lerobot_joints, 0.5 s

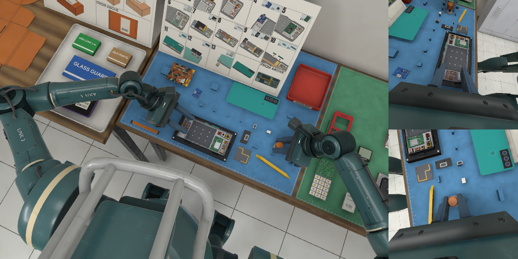R joints 67 61 -73 107 100 -69 -50, 434 -195 23, 1 49 -87, 100 -1 0, 20. L joints 63 59 -78 117 -72 47 -48, 385 84 36, -1 -77 -64, -100 1 1, 37. Torso joints 318. Base. Camera 128 -62 949, 26 12 -96, 40 -92 -1
{"right_j1.pos": 66.8, "right_j2.pos": 61.3, "right_j3.pos": -73.4, "right_j4.pos": 107.0, "right_j5.pos": 100.4, "right_j6.pos": -69.2, "right_j7.pos": -49.7, "right_grip.pos": 19, "left_j1.pos": 62.9, "left_j2.pos": 59.0, "left_j3.pos": -77.6, "left_j4.pos": 117.1, "left_j5.pos": -71.7, "left_j6.pos": 47.5, "left_j7.pos": -48.2, "left_grip.pos": 33, "t1.pos": 317.5, "forward.pos": 0.0, "left.pos": 0.0, "turn_left.pos": 0.0}

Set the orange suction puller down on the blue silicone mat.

{"right_j1.pos": 66.8, "right_j2.pos": 61.2, "right_j3.pos": -73.4, "right_j4.pos": 106.8, "right_j5.pos": 100.4, "right_j6.pos": -69.2, "right_j7.pos": -49.8, "right_grip.pos": 42, "left_j1.pos": 62.9, "left_j2.pos": 58.9, "left_j3.pos": -77.6, "left_j4.pos": 116.9, "left_j5.pos": -71.6, "left_j6.pos": 47.5, "left_j7.pos": -48.3, "left_grip.pos": 33, "t1.pos": 317.6, "forward.pos": 0.0, "left.pos": 0.0, "turn_left.pos": 0.0}
